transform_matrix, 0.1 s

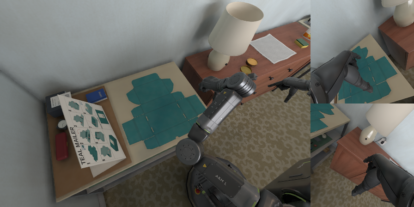R 382 -332 980, 1 1 -100, 100 1 1, 71, tips 15 -12 123, 16 105 124, 6 44 74, -10 40 66, -21 39 60. L 539 87 1043, 0 0 -100, -100 0 0, 71, tips 15 12 123, 16 -105 124, 6 -43 74, -10 -40 66, -22 -39 60. Base. Camera 308 523 1629, 43 -25 -87, -45 -89 4
right matrix: -0.005 1.000 0.010 0.382 1.000 0.005 0.008 -0.332 0.008 0.010 -1.000 0.980; gripper: 0.071; thumb: 0.015 -0.012 0.123; index: 0.016 0.105 0.124; middle: 0.006 0.044 0.074; ring: -0.010 0.040 0.066; little: -0.021 0.039 0.060
left matrix: 0.000 -1.000 -0.003 0.539 -1.000 0.000 0.002 0.087 -0.002 0.003 -1.000 1.043; gripper: 0.071; thumb: 0.015 0.012 0.123; index: 0.016 -0.105 0.124; middle: 0.006 -0.043 0.074; ring: -0.010 -0.040 0.066; little: -0.022 -0.039 0.060
base: 0.000 0.000 0.000

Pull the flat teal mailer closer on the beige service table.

right matrix: -0.094 0.990 0.108 0.403 0.995 0.090 0.044 -0.321 0.034 0.112 -0.993 0.963; gripper: 0.056; thumb: 0.015 -0.001 0.124; index: 0.016 0.094 0.125; middle: 0.006 0.043 0.074
left matrix: 0.026 -1.000 -0.017 0.552 -0.999 -0.026 -0.021 0.127 0.021 0.018 -1.000 1.021; gripper: 0.056; thumb: 0.015 0.001 0.124; index: 0.016 -0.094 0.125; little: -0.021 -0.039 0.061
